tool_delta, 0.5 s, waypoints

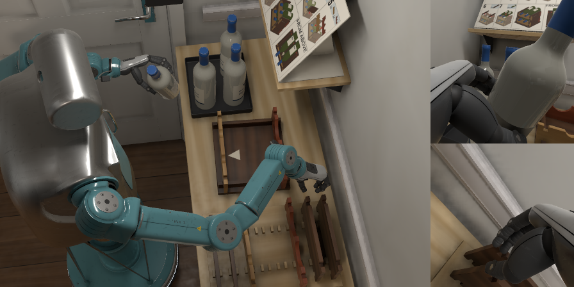R 287 1518 639, 4 98 -19, 99 -2 12, 23, tips 15 28 125, 24 65 125, 7 66 126. L -177 1457 987, 74 54 -40, -64 35 -69, 67, tips 15 -6 124, 20 -89 125, 3 -88 125. Base. Camera 1671, 0 89 46, 100 0 0

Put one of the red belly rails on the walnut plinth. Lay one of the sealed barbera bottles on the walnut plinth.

R388532523499488500501t500499500i500501500m500500500 L553512548484492538486t506463493i500522498m501513498 B500500500
